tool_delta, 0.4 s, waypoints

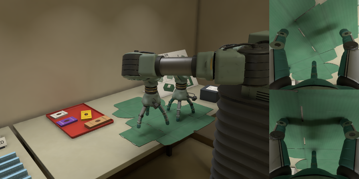R 243 573 1202, 0 100 1, -97 0 -22, 142, tips 0 -83 146, 71 42 146, -72 41 146. L 68 532 1039, 0 100 0, -76 0 -65, 142, tips 0 82 147, 71 -41 147, -71 -41 147. Base. Camera 1367, -1 33 94, 100 3 0

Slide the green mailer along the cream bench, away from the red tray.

R539484509500501500493t500503502i498500501m502501500 L499500501i500500500m500500500 B500500500
